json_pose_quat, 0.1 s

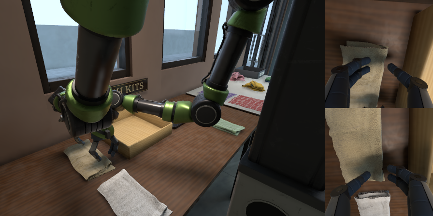R 456 47 52, 0 1 -100, -7 -100 -1, 37, tips 0 -28 146, 12 26 146, -12 26 147. L 620 37 51, 0 -1 -100, -6 -100 1, 38, tips 0 28 146, 12 -27 147, -12 -27 146. Base. Camera -102 370 546, 58 -71 -41, -76 -64 4
{"right": {"position": [0.456, 0.047, 0.052], "rotation": [0.005, -0.999, 0.035, 0.003], "gripper": 0.037, "thumb": [0.000, -0.028, 0.146], "index": [0.012, 0.026, 0.146], "middle": [-0.012, 0.026, 0.147]}, "left": {"position": [0.620, 0.037, 0.051], "rotation": [0.004, 1.000, -0.030, 0.000], "gripper": 0.038, "thumb": [0.000, 0.028, 0.146], "index": [0.012, -0.027, 0.147], "middle": [-0.012, -0.027, 0.146]}, "base": [0.000, 0.000, 0.000]}

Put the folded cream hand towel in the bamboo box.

{"right": {"position": [0.456, 0.051, 0.065], "rotation": [0.004, -0.999, 0.035, 0.003], "gripper": 0.062, "thumb": [0.000, -0.040, 0.146], "index": [0.012, 0.039, 0.146], "middle": [-0.012, 0.039, 0.147]}, "left": {"position": [0.621, 0.041, 0.064], "gripper": 0.063, "thumb": [0.000, 0.040, 0.146], "index": [0.012, -0.039, 0.146], "middle": [-0.012, -0.039, 0.146]}}
